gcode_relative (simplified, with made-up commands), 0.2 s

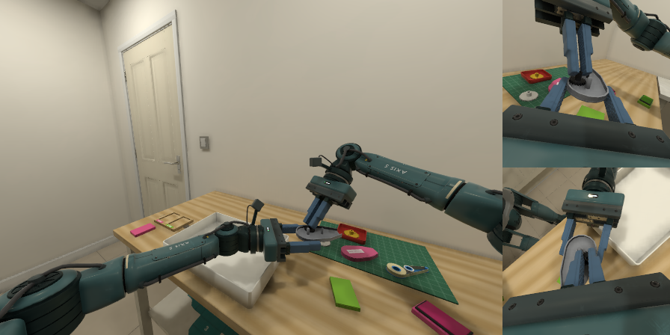R 499 -219 166, -21 60 -77, 94 33 0, 9. L 483 -209 133, -9 -100 0, -100 9 -2, 59. Base. Camera 122 -12 389, 97 -13 -19, -13 -99 0

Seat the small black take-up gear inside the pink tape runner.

T1 G91 G1 X-0.5 Y0.0 Z0.9 A0.0 B0.0 C0.0 S8.5
T2 G91 G1 X0.0 Y0.0 Z0.0 A0.0 B0.0 C0.0 S49.0
